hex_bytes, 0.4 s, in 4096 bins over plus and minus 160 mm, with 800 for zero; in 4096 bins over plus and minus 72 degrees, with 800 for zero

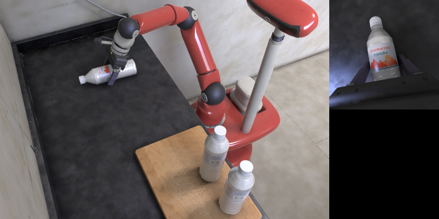R -230 832 870, -44 88 -17, -36 0 93, 80. Camera 1635, 0 77 64, 100 0 0

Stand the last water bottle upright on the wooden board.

8028007FA8008008008C3
